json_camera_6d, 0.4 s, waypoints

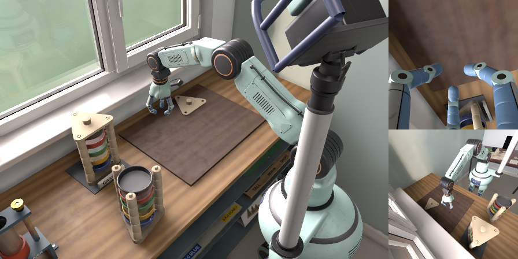R -143 -87 1429, -5 71 70, -6 70 -71, 39, tips 0 -28 147, 24 14 146, -24 14 146. Base. Camera 1041, 2 -75 -66
{"arm": {"position": [-0.143, -0.087, 1.429], "rotation": [0.997, 0.074, -0.010, -0.059, 0.698, -0.714], "gripper": 0.039, "thumb": [0.000, -0.028, 0.147], "index": [0.024, 0.014, 0.146], "middle": [-0.024, 0.014, 0.146]}, "base": [0.000, 0.000, 0.000]}

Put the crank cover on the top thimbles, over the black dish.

{"arm": {"position": [-0.134, -0.114, 1.539], "rotation": [0.996, 0.086, -0.011, -0.068, 0.706, -0.704], "gripper": 0.040, "thumb": [0.000, -0.028, 0.147], "index": [0.024, 0.014, 0.147], "middle": [-0.024, 0.015, 0.146]}, "base": [0.000, 0.000, 0.000]}
